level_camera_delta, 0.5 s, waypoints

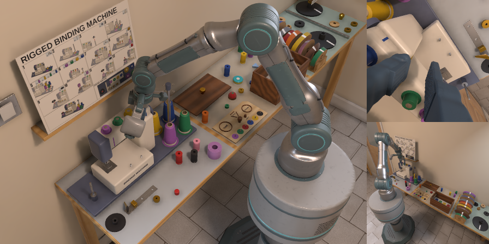R -154 1063 977, -16 98 8, -10 6 -99, 25. Base. Camera 1341, 0 74 68, 100 0 0

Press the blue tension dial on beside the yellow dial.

R490643345497554506500 B500500500
